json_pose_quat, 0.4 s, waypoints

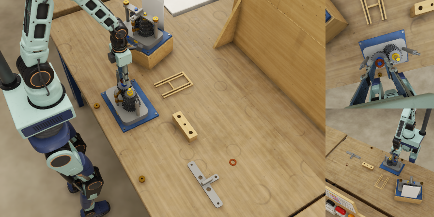R 361 0 174, -1 0 -100, 1 -100 0, 31. Base. Camera 28 -932 1301, 29 50 -81, 87 -50 0
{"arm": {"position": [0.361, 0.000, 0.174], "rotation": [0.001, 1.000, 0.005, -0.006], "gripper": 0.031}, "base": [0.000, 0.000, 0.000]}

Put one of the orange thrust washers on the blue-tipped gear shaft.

{"arm": {"position": [0.361, 0.000, 0.156], "rotation": [0.000, 1.000, 0.005, -0.005], "gripper": 0.000}}
